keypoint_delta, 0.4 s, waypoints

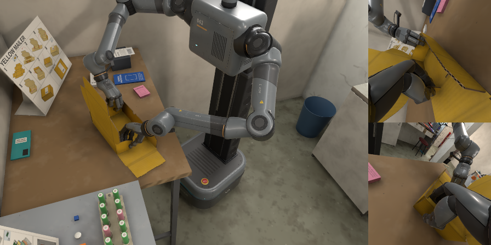R -285 895 951, -8 100 -4, 74 3 -67, 21, tips 17 28 122, 25 68 124, 6 65 123, -14 43 58. L -186 908 736, -44 86 -26, 63 9 -77, 0, tips 17 -36 122, 24 -48 123, 6 -52 125, -14 -58 119. Base. Camera 1743, 4 72 69, 100 -5 0

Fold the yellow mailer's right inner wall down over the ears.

R499496500483499514518500483t500488501i501510501m500513501r500498508 L499506497501500501501500501t503475490i499514493m500511494r500500500 B500500500
